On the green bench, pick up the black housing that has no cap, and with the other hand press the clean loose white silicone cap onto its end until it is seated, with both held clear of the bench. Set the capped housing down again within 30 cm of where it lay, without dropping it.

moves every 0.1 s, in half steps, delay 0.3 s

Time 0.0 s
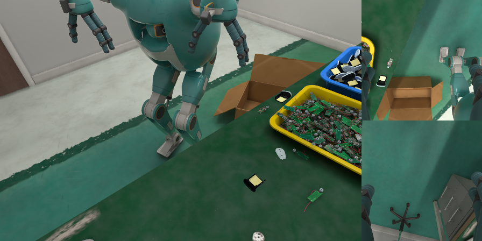C543 R430577427500600499586500449126t500425646i512574647m488574647e373532475 L522578397500600500414500550126t500575645i512426647m488426647e581523443

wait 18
Rt500501500i500499500m500499500 L500500500500498500500t500499500i500501500m500501500
R509502495500504496500t500509500i500491500m500491500 L500504496500490500500t500491500i500509500m500509500
R519506489498508490500t500512500i500488500m500488500 L503508488500480500500t500488500i500512500m500512500
R534514481496516480500t500511500i500489500m500489500 L506514478500462500500t500489500i500511500m500511500
R549520472496522471500t500508499i500490499m500490499 L508518470500442500500t500492500i500511500m500511500e494502486
R563524466497528465500t500507500i500489500m500489500 L507522463500426500500t500493500i500511500m500511500e495510478
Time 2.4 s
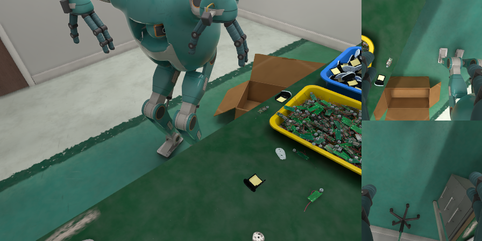C543 R431577426502600499585498447121t500430646i512568647m488568647e373533474 L522579396500600500411500546121t500570646i512431647m488431647e581523443

R572526461498532459500t500506500i500489500m500489500 L507528457500418500500t500494500i500511500m500511500e491504478
R575528459498532457500t500506500i500488500m500488500 L508530455500414500500t500494500i500511500m500511500
R574528458501532456500t500507500i500489497m500489497 L508528455500412500500t500494500i500511497m500511497
R573528460504530455500t500508500i500489492m500489492e502552481 L510528456500412500500t500493500i500511493m500511493
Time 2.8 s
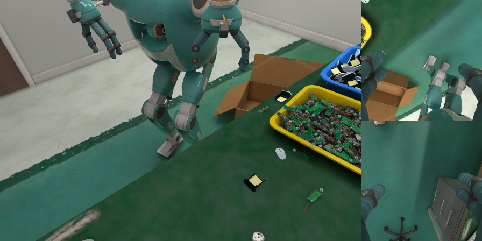C543 R443582420523597494572479434096t500441646i512554647m488554647e373538472 L524583389500600500400500502096t500559646i512445647m488445647e580523441

R573528460506530454500t500508500i500488486m500488486e505552480 L510530456498412499500t500492499i500512487m500512487
R575530460508528455500t500509497i500488487m500488487e509560482 L510530456498412499500t500491497i500512486m500512486
R575532459511526454500t500509493i500496493m500496493e515568478 L508528455500412500500t500491494i500511490m500511490
R575530459512524452500t500509490i500497496m500497496 L508528455500412500500t500491491i500511496m500511496
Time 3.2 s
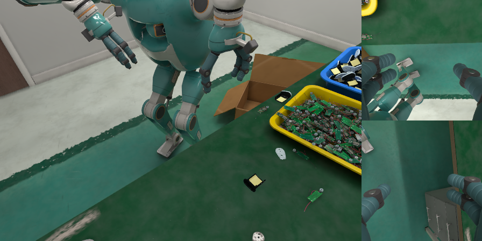C543 R460587411551585488545461419073t500450646i512540642m488540642e374548467 L526590380500600500420500440074t500551646i512460642m488460642e576522436

R575530459514522453500t500511487i500498498m500498498 L510530456500412500500t500489488i500510499m500510499
R575528459515520454500t500511493i500499499m500499499 L510528456500414500500t500489489i500512500m500512500
R575532459518520453500t500508500i500493498m500493498 L508528455500412500500t500491493i500505500m500505500
R575532459519518451500t500497501i500499500m500499500 L508528455498412499500t500493497i500505500m500505500e481514471
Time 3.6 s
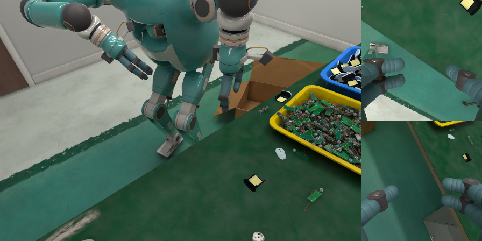C543 R477593402574564483514459410053t500461638i512531631m488531631e377563463 L528596370500600500473500404049t500539639i512474631m488474631e570521431

R575532460519514451500t500498496 L510528456498412499500t500494500i500503500m500503500e481516471
R577530459519512451500t500500495 L510530456500412500500t500495500i500503500m500503500e475512470
R575530459521510452500t500501498i500499500m500499500 L508530455500412500500t500492500e471516468
R569528462519506456500t500507499i500493498m500493498 L508530455500412500500e468516469
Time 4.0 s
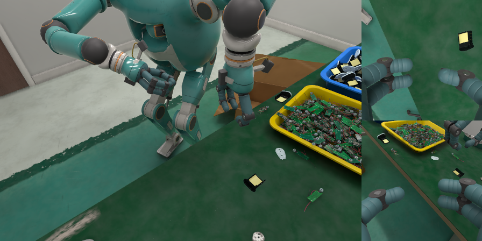C543 R494599392590538479489472405042t500468634i512528630m488528630e387582459 L530602360500600500538500407029t500528630i512482631m488482631e564522425

R559526469517504464500t500501500i500501500m500501500 L510530456500414500500t500494500e470520470
R544516479512504475500i500502500m500502500 L508526455500414500500t500498500e472524471
R527510486508502484500i500504501m500504501 L510528456500412500500t500498499i500503499m500503499e473530469
R512504493 L509528453498412499500t500498500i500501500m500501500e474534470
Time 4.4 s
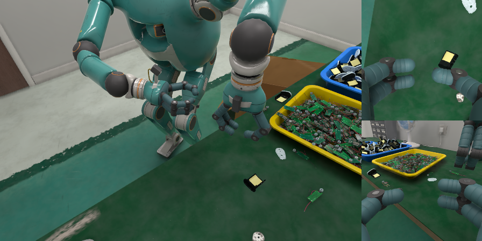C543 R510605384597509478478493403038t500471630i512526630m488526630e408602459 L533609351500600500587500450019t500520630i512484631m488484631e558526418

L508530455498414499500t500498499i500502499m500502499e471536468
L508534460500422500500t500499500i500499500m500499500e474540472
L508536466500432500500e473540474
L507538477500450500500
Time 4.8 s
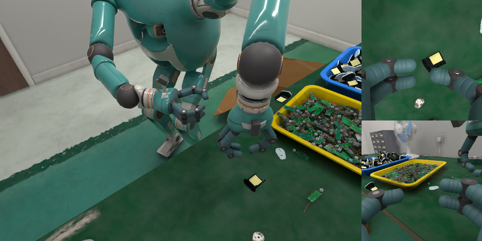C543 R515606381597500477477500403042t500470630i512529630m488529630e420606460 L535614342500600500600500505015t500518629i512485630m488485630e552532411

L503534484500468500500
L502526492500484500500
L501518498
L500510500
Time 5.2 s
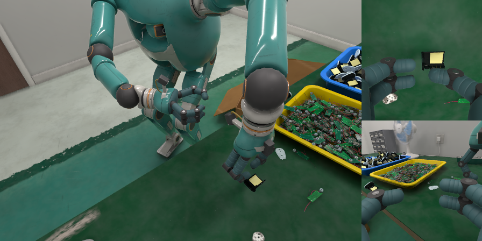C543 R515607381597501477477500403042t500470630i512529630m488529630e420606460 L536623334500600500584500555015t500517629i512485630m488485630e545540405

hold
hold
hold
L504508500
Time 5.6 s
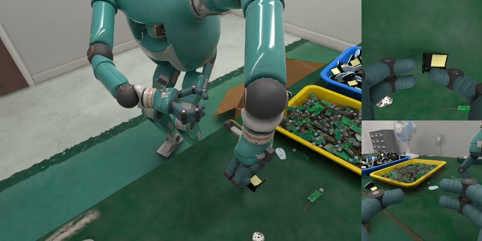C543 R515606381597501477477500403042t500470630i512529630m488529630e420606460 L537626334500600500581500558015t500517629i512485630m488485630e544543404

L507518499
L507530499
L505538498
L503536499
L501530498498498499500
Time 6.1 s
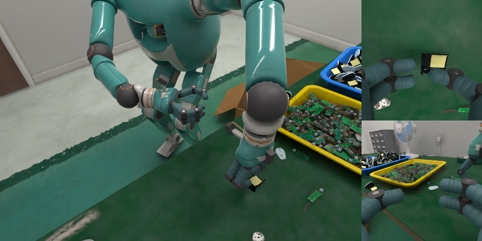C543 R515606381597501477477500403042t500469630i512529630m488529630e420606460 L538629334500600500581500558015t500517629i512485630m488485630e544544404

L500522500
L500514500
L500506500
hold
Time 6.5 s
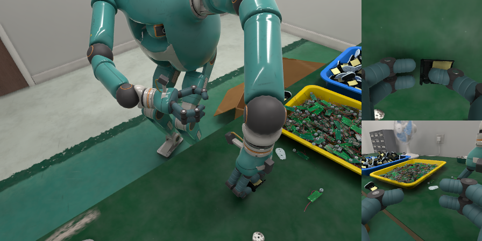C543 R515606381597501477477500403042t500470630i512529630m488529630e420606460 L538636333500600500581500559015t500517629i512485630m488485630e543548402

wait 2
Lt500495500i500505500m500505500
hold
Li500505500m500505500
Lt500496500i500505500m500505500
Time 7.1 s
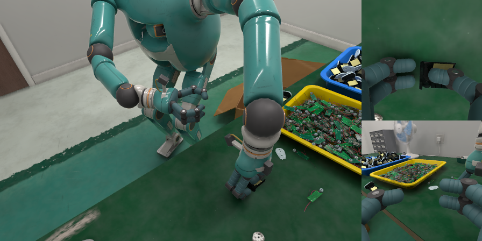C543 R515606381597501477477500403042t500470630i512529630m488529630e420606460 L538637334501600500581500559015t500517629i512485630m488485630e542549402

Li500505500m500505500
Lt500497500i500505500m500505500
Lt500496500i500505500m500505500
Lt500500499i500501499m500501499
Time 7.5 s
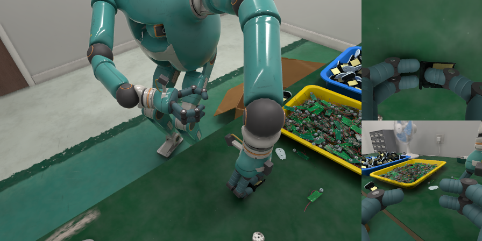C543 R515606381597501477477500403042t500470630i512529630m488529630e420606460 L538637334501600500581500559005t500512629i512490631m488490631e542548402

Lt500497497i500503497m500503497
L500502500t500494495i500505496m500505496
hold
hold
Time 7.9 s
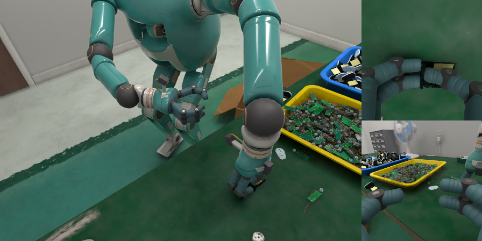C543 R515606381597501477477500403042t500470630i512529630m488529630e420606460 L538637334500600500581500559000t500510630i512493631m488493631e542548402

Lt500494497m500505497
hold
Li500505497
L500496500
L500490500
L500478500
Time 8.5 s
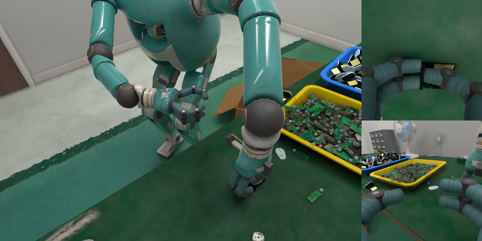C543 R515606381597501477477500403042t500470630i512529630m488529630e420606460 L538637334500600500581500559000t500509628i512494630m488494630e542549402

L500464500501500503500
L500456504504504506500
L498454513506510512500
L494458522508516520500
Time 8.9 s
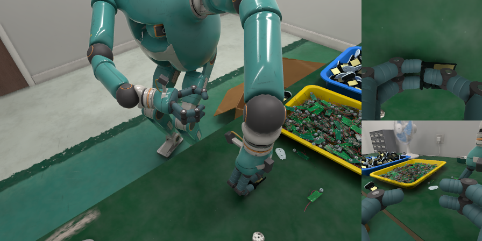C543 R515606381597501477477500403042t500469630i512529630m488529630e420606460 L538634334500600500581500559000t500509628i512494630m488494630e543547403

L492464531510522529500
L490470540513526537500
L488474543513528542500
L490476544512528544500
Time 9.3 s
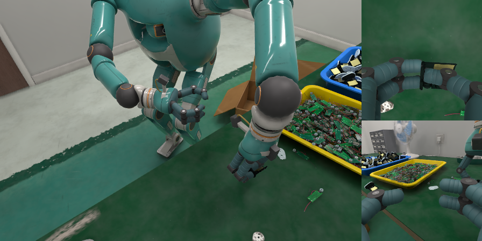C543 R515606381597501477477500403042t500470630i512529630m488529630e420606460 L537624337489599505585507552000t500509628i512494630m488494630e547543405

L490478544511528547500
L488478543508526548500
L488476543506526547500
L487476545503524548500
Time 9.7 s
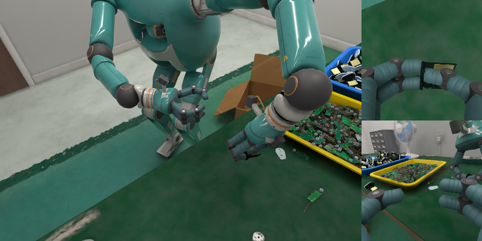C543 R515606381597501477477500403042t500470630i512529630m488529630e420606460 L534619347462590519589530535000t500509628i512494630m488494630e557545408

L490478544501522549500
L490478544500520551500
L487478545499518553500
L487478545497516552500e513510504
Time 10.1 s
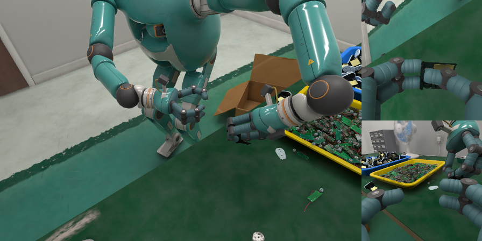C543 R515606381597501477477500403042t500470630i512529630m488529630e420606460 L531613356437571531578560521000t500509628i512494630m488494630e564549409

L487478545497514552500e504504502
L487478545495512553500e504506500
L487480545495510553500e505508503
L488482543495506551500e504510500
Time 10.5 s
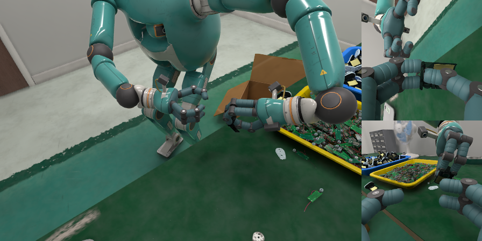C543 R515606381597501477477500403042t500470630i512529630m488529630e420606460 L528608366419544539551585510000t500509628i512494630m488494630e568552411

R500500500 L488484539495504547500e498506499
L492486531496502536500e497504496
L495490520497502525500
L497494512498502514500
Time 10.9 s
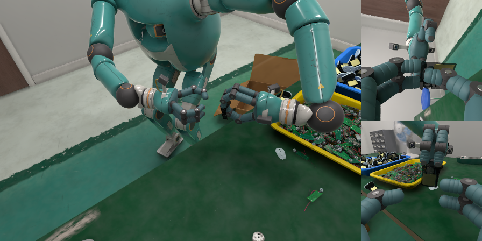C543 R515606381597501477477500403042t500470630i512529630m488529630e420606460 L524603376411513544516599504000t500509628i512494630m488494630e569553412

hold
hold
hold
R508498497
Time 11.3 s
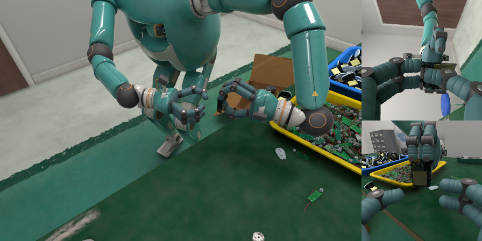C543 R515607381597501477477500403042t500470630i512529630m488529630e420606460 L523601380411499545499600501000t500509628i512494630m488494630e569554411

R518494495500502500500
R529492494502504501500
R537492491
R537494491
R532496493
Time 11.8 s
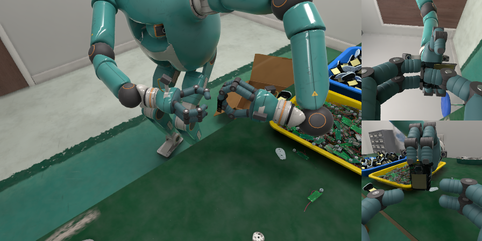C543 R517606381597501476476500403042t500469630i512529630m488529630e422605459 L523601380411499545500600502000t500509628i512494630m488494630e569554411

R522498495
R513498495
R506500496
R503502499
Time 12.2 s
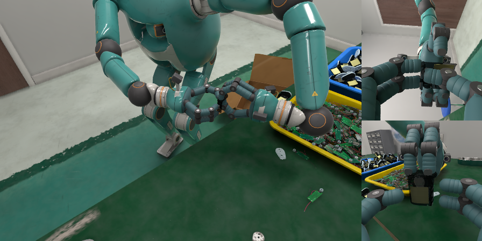C543 R524605379597501475475501403042t500469630i512529630m488529630e429602458 L523601380411499545500600502000t500509628i512494630m488494630e569554411

hold
hold
Rt500507500i500496500m500496500
Ri500495500m500495500
Ri500495500m500495500
